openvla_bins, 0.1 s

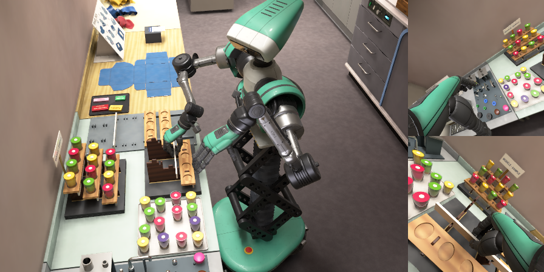R -129 76 1797, 4 79 62, -96 21 -21, 2, tips 15 38 125, 21 55 126, 4 53 125, -13 49 122, -28 50 109. L 34 75 1224, 2 78 63, 97 -16 16, 96, tips 15 12 123, 21 -106 124, 4 -106 125, -13 -107 122, -28 -104 102. Base. Camera 1297, -2 -77 -63

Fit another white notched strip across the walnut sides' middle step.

128 130 129 128 128 128 0 127 128 127 128 128 128 128 128 128 128 128 128 128 128 128 128 128 128 128 128 128 255 128 128 128 128 128 128 128 128 128 128 128 128 128 128 128 128 128 128
